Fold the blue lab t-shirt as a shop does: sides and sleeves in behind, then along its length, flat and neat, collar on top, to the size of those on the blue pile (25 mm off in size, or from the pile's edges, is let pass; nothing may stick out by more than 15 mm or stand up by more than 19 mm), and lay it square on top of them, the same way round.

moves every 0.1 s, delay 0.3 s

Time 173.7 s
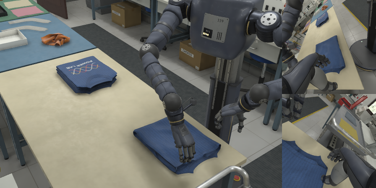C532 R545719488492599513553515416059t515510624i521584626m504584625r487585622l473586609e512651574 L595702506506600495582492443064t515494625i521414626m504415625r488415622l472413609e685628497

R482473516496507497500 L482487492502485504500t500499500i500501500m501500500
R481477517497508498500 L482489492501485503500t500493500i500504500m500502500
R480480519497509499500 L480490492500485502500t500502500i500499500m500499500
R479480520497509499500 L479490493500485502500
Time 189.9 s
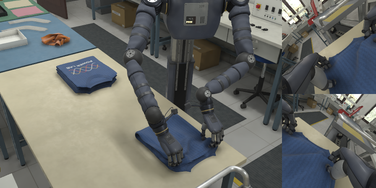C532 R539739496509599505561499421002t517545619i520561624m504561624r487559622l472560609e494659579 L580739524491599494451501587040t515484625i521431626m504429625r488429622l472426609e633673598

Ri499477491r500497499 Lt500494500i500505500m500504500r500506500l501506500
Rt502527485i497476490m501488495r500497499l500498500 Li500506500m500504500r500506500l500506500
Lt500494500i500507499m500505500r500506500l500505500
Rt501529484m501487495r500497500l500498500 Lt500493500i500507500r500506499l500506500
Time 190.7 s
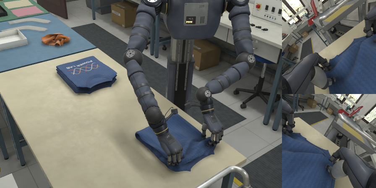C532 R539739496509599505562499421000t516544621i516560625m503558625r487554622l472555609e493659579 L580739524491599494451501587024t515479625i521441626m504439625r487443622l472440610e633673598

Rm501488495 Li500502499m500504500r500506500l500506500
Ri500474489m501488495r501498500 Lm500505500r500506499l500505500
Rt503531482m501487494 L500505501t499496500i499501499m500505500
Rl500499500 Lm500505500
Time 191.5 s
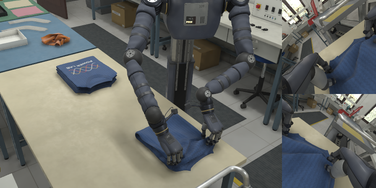C532 R539739496509599505561499421000t520543622i523559626m503556625r488551622l472552609e493659579 L580739523491599494451501587019t516482625i520450625m504447626r487452622l472451610e633673598

Lt504454479i498524487m501513493
Lt504457480m500511494
Lm499511494
L501505500t503458480i497524487m499512494
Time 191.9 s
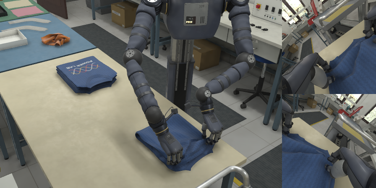C532 R539739496509599505562499421000t518543622i520560626m502556625r487550622l472552609e493659579 L580739524491599494451500587008t517473624i520452625m505449625r487452622l472451610e633673598

Lm502513494
hold
hold
hold
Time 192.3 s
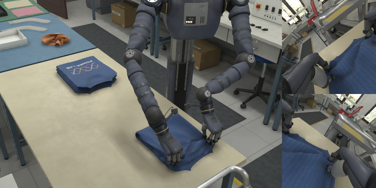C532 R539739496509599505562499421000t518543622i520560626m502556625r487550622l472552609e493659579 L580739524491599494451501587006t517471624i521451625m506449625r487452622l472451610e633673598

Lt503459480
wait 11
R498499501501501501500 L500500501
R497493502 L499495503
R496486503 L498488504t503459480
R496481505 L497481505m498514493
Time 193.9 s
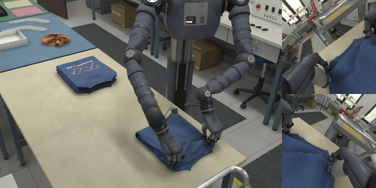C532 R539739496509599506561499421000t518543622i520560626m502556625r487550622l472552609e493659579 L580739524491599494451500587006t517471624i521451625m507450625r487452622l472451610e633673598

R496478506 L497478506
R496478506501500500500 L497478506
R496478505 L497478505t504458480m502515492
R497479505 L497479504
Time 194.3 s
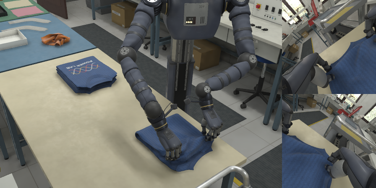C532 R537733498508600506561500421000t518543622i520560626m502555625r488550622l472552609e486657579 L579733526491599495451500587005t517470624i522450626m505450626r487452622l472451610e635673598

R498483504 L498483503e504495495
R498489504 L498488503
R499494502 L499494502
L500498501501500500500
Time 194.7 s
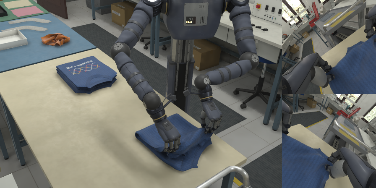C532 R536724500508599507561501421000t518543622i520560626m502555625r488550622l472552609e479652581 L577724528491599495451500587005t517470624i522450626m503450627r487452622l472451610e637672597

hold
hold
hold
hold
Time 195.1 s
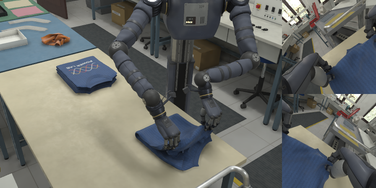C532 R535721501508599507561501421000t518543622i520560626m502555625r488550622l472552609e477651581 L577722528491599495451500587005t517469624i522450626m503450627r487452622l472451610e638671596

R500500500500501500500
hold
hold
hold
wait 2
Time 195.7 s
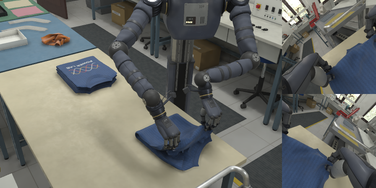C532 R535722501508599507560501420000t518543622i520560626m502555625r488550622l472552609e477651581 L577722528491599495451500587005t517469624i522450626m503450627r487452622l472451610e638671596

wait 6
R500501500 L501503499
R501503499 L502506498
R502505499 L502511497
R503506498 L503514496
R503506498 L503515496
R502506498 L503515496
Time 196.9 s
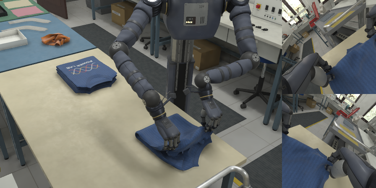C532 R535722501508599507560501420000t518543622i520560626m502555625r488550622l472552609e477651581 L578724528491599495451500587005t517469624i522450626m503450627r487452622l472451610e638671596

R502507498 L503515496
R502507498 L503515496499500501500
R502507498 L503515496
R502506498 L504515496
